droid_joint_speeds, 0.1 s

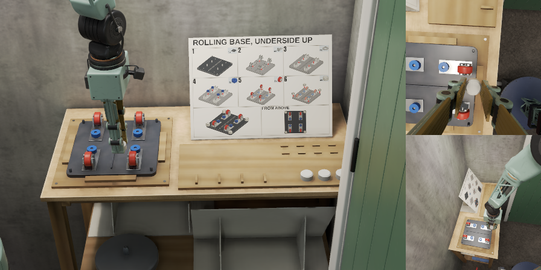R joints 35 32 131 -3 16 63, 491 -325 129, 0 -2 -100, -100 8 0, 32. Torso joints 145. Base. Camera -916 -568 1145, 81 1 -58, 0 -100 -2

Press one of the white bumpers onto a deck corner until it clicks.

[-0.41, -0.08, 0.26, -0.10, -0.20, 0.42, 0.87, 0.000, 0.000, 0.000, 0.00]
